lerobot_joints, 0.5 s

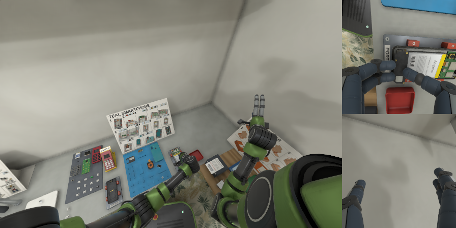R joints 40 0 138 1 -75 -19, 500 -539 1274, 87 -46 19, -3 34 94, 126, tips 0 -75 146, 12 74 147, -12 74 147. L joints -57 13 72 -44 -75 -99, 413 -141 800, 6 3 -100, 96 28 7, 12, tips 0 15 129, 12 -14 130, -12 -13 130. Torso joints 701. Base. Camera 111 -13 1707, 67 -9 -73, -13 -99 0
{"right_j1.pos": 40.5, "right_j2.pos": -0.3, "right_j3.pos": 138.4, "right_j4.pos": 0.6, "right_j5.pos": -75.0, "right_j6.pos": -18.9, "right_grip.pos": 100, "right_thumb_x.pos": 0.0, "right_thumb_y.pos": -74.9, "right_thumb_z.pos": 145.6, "right_index_x.pos": 11.5, "right_index_y.pos": 73.7, "right_index_z.pos": 146.7, "right_middle_x.pos": -11.5, "right_middle_y.pos": 73.7, "right_middle_z.pos": 146.7, "left_j1.pos": -57.2, "left_j2.pos": 13.3, "left_j3.pos": 71.5, "left_j4.pos": -43.8, "left_j5.pos": -75.1, "left_j6.pos": -98.7, "left_grip.pos": 9, "left_thumb_x.pos": 0.0, "left_thumb_y.pos": 15.0, "left_thumb_z.pos": 129.0, "left_index_x.pos": 11.5, "left_index_y.pos": -14.1, "left_index_z.pos": 130.3, "left_middle_x.pos": -11.5, "left_middle_y.pos": -13.4, "left_middle_z.pos": 130.2, "t1.pos": 701.1, "forward.pos": 0.0, "left.pos": 0.0, "turn_left.pos": 0.0}

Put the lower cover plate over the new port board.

{"right_j1.pos": 40.5, "right_j2.pos": -0.3, "right_j3.pos": 138.4, "right_j4.pos": 0.6, "right_j5.pos": -75.0, "right_j6.pos": -18.9, "right_grip.pos": 100, "right_thumb_x.pos": 0.0, "right_thumb_y.pos": -74.8, "right_thumb_z.pos": 145.6, "right_index_x.pos": 11.5, "right_index_y.pos": 73.6, "right_index_z.pos": 146.8, "right_middle_x.pos": -11.5, "right_middle_y.pos": 73.6, "right_middle_z.pos": 146.7, "left_j1.pos": -57.1, "left_j2.pos": 13.7, "left_j3.pos": 68.4, "left_j4.pos": -44.4, "left_j5.pos": -72.7, "left_j6.pos": -96.5, "left_grip.pos": 7, "left_thumb_x.pos": 0.0, "left_thumb_y.pos": 13.4, "left_thumb_z.pos": 128.4, "left_index_x.pos": 11.5, "left_index_y.pos": -12.6, "left_index_z.pos": 129.6, "left_middle_x.pos": -11.5, "left_middle_y.pos": -12.8, "left_middle_z.pos": 129.7, "t1.pos": 701.1, "forward.pos": 0.0, "left.pos": 0.0, "turn_left.pos": 0.0}
